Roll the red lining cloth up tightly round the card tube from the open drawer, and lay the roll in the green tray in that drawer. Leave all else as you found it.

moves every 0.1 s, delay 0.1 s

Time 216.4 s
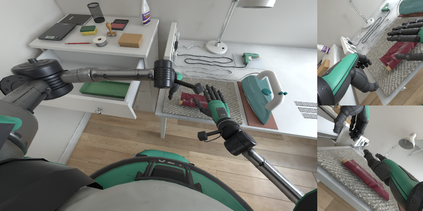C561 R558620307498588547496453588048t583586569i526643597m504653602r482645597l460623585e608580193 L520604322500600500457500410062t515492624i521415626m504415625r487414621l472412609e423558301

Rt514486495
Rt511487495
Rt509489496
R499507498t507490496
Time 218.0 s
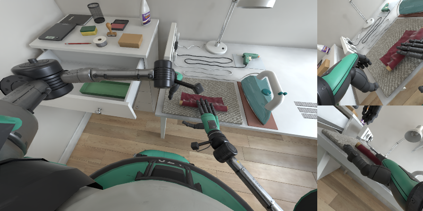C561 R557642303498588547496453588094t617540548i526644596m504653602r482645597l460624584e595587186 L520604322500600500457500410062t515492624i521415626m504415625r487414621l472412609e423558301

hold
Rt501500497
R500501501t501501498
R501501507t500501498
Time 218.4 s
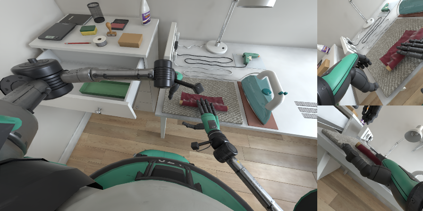C561 R557642303498588547496453588096t618538544i526644596m504653602r482645597l460624584e595587185 L520604322500600500457500410062t515492624i521415626m504415625r487414621l472412609e423558301

R502502513t500501498
R503502516
R502502516
R503502517
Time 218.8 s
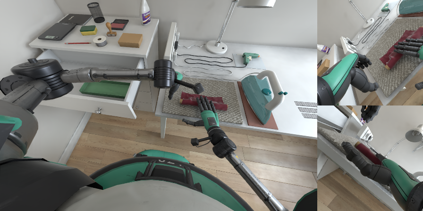C561 R558642308498588547496453588095t618539541i526644596m504653602r482645597l460624584e596589191 L520604322500600500457500410062t515492624i521415626m504415625r487414621l472412609e423558301

R503502518t500500501
R503502520
R502501518
R501501510e504501511
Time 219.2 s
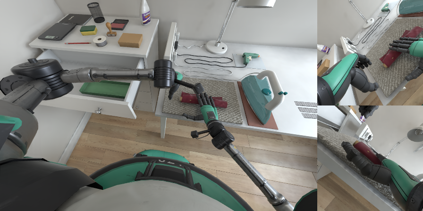C561 R559643316498588547496453588095t618539542i526644597m504653602r482645597l460624584e597591199 L520604322500600500457500410062t515492624i521415626m504415625r487414621l472412609e423558301

Rt500500499e503499504
R500500500
hold
hold
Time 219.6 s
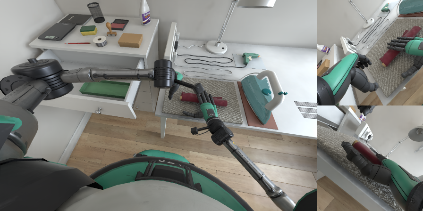C561 R559643318498588547496453588095t618539541i526644597m504653602r482645597l460624584e598591200 L520604322500600500457500410062t515492624i521415626m504415625r487414621l472412609e423558301

Rt500500501
hold
hold
Rt500501499
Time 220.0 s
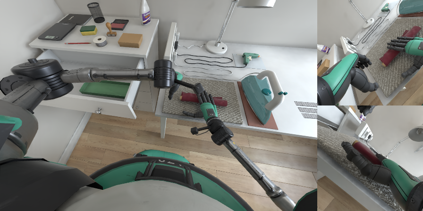C561 R559643318498588547496453588095t618539542i526644597m504653602r482645597l460624584e598591200 L520604322500600500457500410062t515492624i521415626m504415625r487414621l472412609e423558301

hold
Rt500500499
hold
hold
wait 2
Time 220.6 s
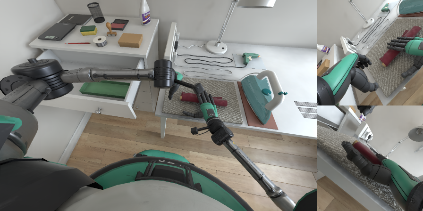C561 R559643318498588547496453588094t618539541i526644597m504653602r482645597l460624584e598591200 L520604322500600500457500410062t515492624i521415626m504415625r487414621l472412609e423558301

hold
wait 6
L492507507500503500500t500498500m500501500r500501500l500502500
L483514513500507500500t500494500i500506500m500507500r500507500l500506500
L479518515500508500500i500510500m500510500r500505500l500506500
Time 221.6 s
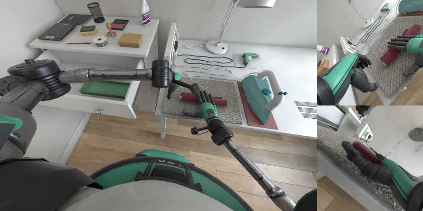C561 R559643318498588547496453588094t618539541i526644597m504653602r482645597l460624584e598591200 L516607325500600500453500412059t515490624i521416626m504416625r487416621l473414609e419558299

L480518515500508500500t500495500i500504500m500505500r500505500l500505500
L480517515500508500500t500496500i500505500m500504500r500505500l500505500
L480517515500508500500t500496500
L480517515500508500500t500501500i500501500m501500500
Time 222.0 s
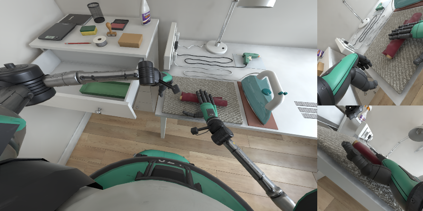C561 R559643318498588547496453588094t618539541i526644597m504653602r482645597l460624584e598591200 L508615332500600500442500418045t515484624i521424626m504424625r487423621l473421609e410557294

L482516514500507500500t500494500i500504499m500502500
L489509509500504499500t500499500i500501499m500501500
Lt500497500i500502500m500501500
Li500498500
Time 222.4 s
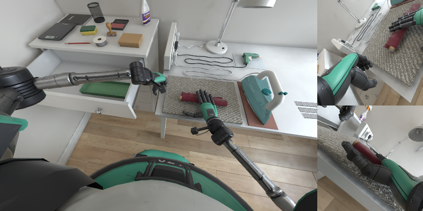C561 R559643318498588547496453588094t618539541i526644597m504653602r482645597l460624584e598591200 L503619335500600500437500422041t515482624i521426625m504425625r487424621l473422609e407556292

L500500500
Li500499500
hold
hold
hold
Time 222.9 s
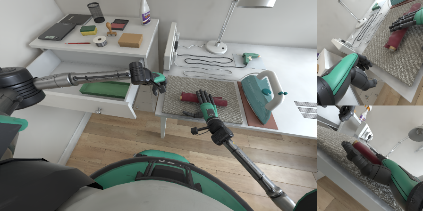C561 R559643318498588547496453588094t618539541i526644597m504653602r482645597l460624584e598591200 L503619336501600500437500422041t515481624i521425625m504425625r487424621l473422609e407556292

R499500493 L519494490499493501500t500502500i500498500m500498500r500499500l500499500e517503511
R498500486 L538488480497486502500e535508520
R498500482 L546486475497484502500e546512521
R498500482 L546487475497484502500e551512518
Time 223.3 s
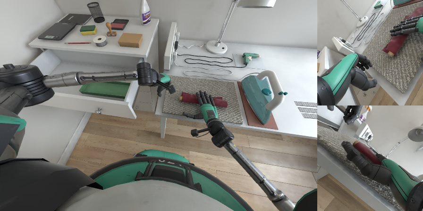C561 R559643314498588547496453588094t618539541i526644597m504653602r482645597l460624584e597590195 L513616330499600497448497415044t515482624i521423625m504423625r487423621l473421609e419559298

R497500481 L545488476497484502500e554511516
R497500479 L542490478497484502500e555509512
R497501478 L537497484497486502500e549508506
R497501480 L533504490497489501500e542507501
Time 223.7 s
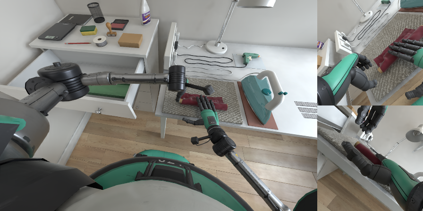C561 R557642305498588547496453588095t618539541i526644596m504653602r482645597l460624583e595587187 L532612320497600492470491405045t515483624i521423625m504423625r487423621l473421609e442563303

R498501487 L529510494496490501500
L526511496497491500500
L516506498499494500500
L505502499
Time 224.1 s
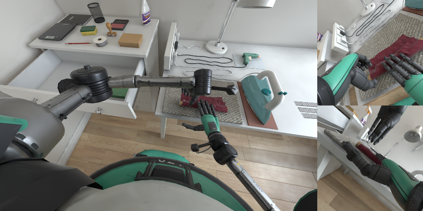C561 R557642301498588548496452588095t618539541i526645595m504653602r482646597l460625583e594586184 L544615317498599487484486402045t515483624i521423625m504423625r487423621l473421609e455566302

hold
hold
hold
hold
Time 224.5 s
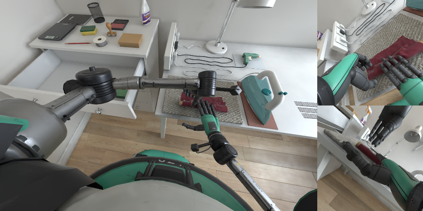C561 R557642301498588547496452588095t618539541i526645595m504653602r482646597l460624584e594586184 L544616317498599487485487402045t515483624i521423625m504423625r487423621l473421609e456567302

hold
hold
hold
hold
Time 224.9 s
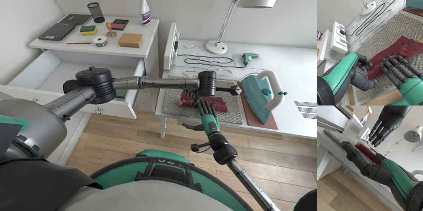C561 R557642301498588547496452588095t618539541i526645595m504653602r482646597l460624583e594586184 L544616317498599487485487402045t515483624i521423625m504423625r487423621l473421609e456567302

hold
hold
hold
hold
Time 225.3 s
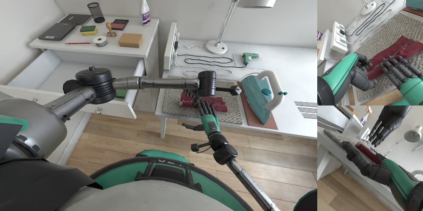C561 R557642301498588547496452588095t618539541i526645595m504653602r482646597l460624583e594586184 L544616317498599487485487402045t515483624i521423625m504423625r487423621l473421609e455567302

hold
hold
hold
hold
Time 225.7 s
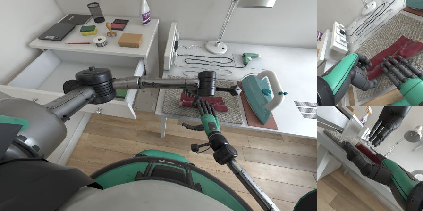C561 R557642301498588547496452588095t618539541i526645595m504653602r482646597l460624583e594586184 L544616317498599487485487402045t515483624i521423625m504423625r487423621l473421609e455567302

hold
hold
hold
hold
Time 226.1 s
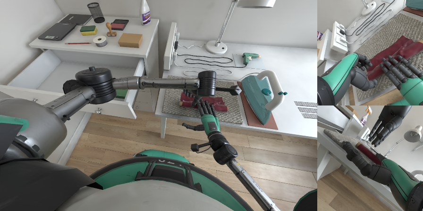C561 R557642301498588547496452588095t618539541i526645595m504653602r482646597l460624583e594586184 L544616317498599487485487402045t515483624i521423625m504423625r487423621l473421609e455567302

hold
hold
hold
hold
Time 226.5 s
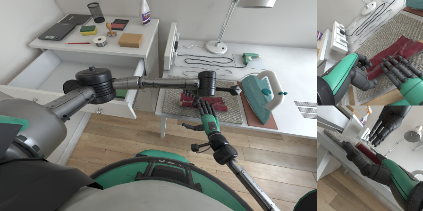C561 R557642301498588547496452588095t618539541i526645595m504653602r482646597l460624584e594586184 L544616317498599487485487402045t515483624i521423625m504423625r487423621l473421609e455567302

hold
hold
L500507500
L500513499
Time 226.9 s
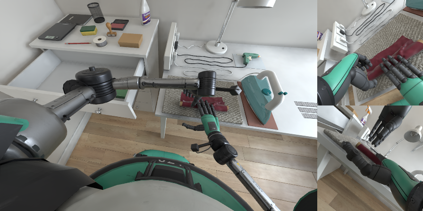C561 R557642301498588547496452588095t618539541i526645595m504653602r482646597l460624584e594586184 L544616317498599487485487402045t515483624i521423625m504423625r487423621l473421609e455567302

R500501502 L500515500
R500501504 L501514503
R501502507 L501513506
R502502510 L501512508
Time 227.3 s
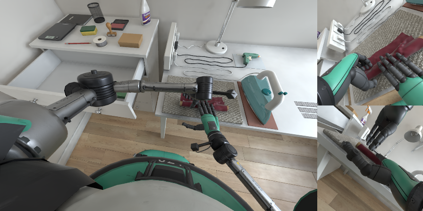C561 R557642302498588547496453588095t618539541i526645596m504653602r482646597l460625583e594587186 L544622318498599487485486402045t515483624i521423625m504423625r487423621l473421609e456569300

R502501512 L501511508
R502501513 L501510508
R503502515 L501506508
R503502517 L502502509
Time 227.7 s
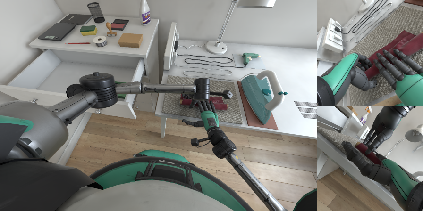C561 R558643308498588547496453588095t618539541i526644596m504653602r482645597l460625583e596589191 L545627321498599487485486402045t515483624i521423625m504423625r487423621l473421609e456570300

R503502517 L501500510e502495503
R503502517 L501500509
R503503517 L501500509
R502503515 L501499508
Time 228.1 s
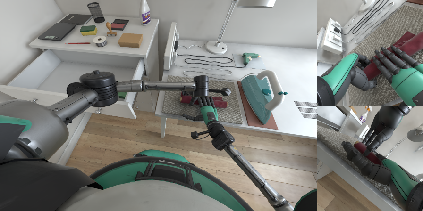C561 R559643314498588547496453588094t618539541i526644597m504653602r482645597l460625583e597590196 L545627325498599487485487402045t515483624i521423625m504423625r487423621l473421609e457569300

R501502508 L501499505
hold
R500501500
hold
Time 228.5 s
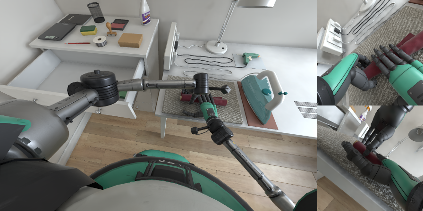C561 R560643318498588547496453588094t618539541i526644596m504653602r482645597l460625583e597592200 L546627327498599487485487402045t515483624i521423625m504423625r487423621l473421609e458568300

hold
hold
hold
hold
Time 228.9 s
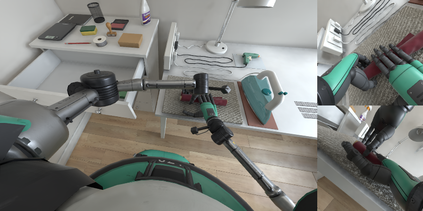C561 R560643318498588547496453588094t618539541i526644597m504653602r482645597l460625583e597591200 L546627327498599487485487402045t515483624i521423625m504423625r487423621l473421609e458568300

hold
hold
hold
hold
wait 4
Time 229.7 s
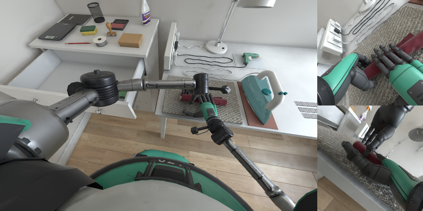C561 R560643319498588547496453588094t618539541i526644597m504653602r482645597l460625583e597592200 L546627327498599487485487402045t515483624i521423625m504423625r487423621l473421609e458568300

hold
hold
hold
hold
hold
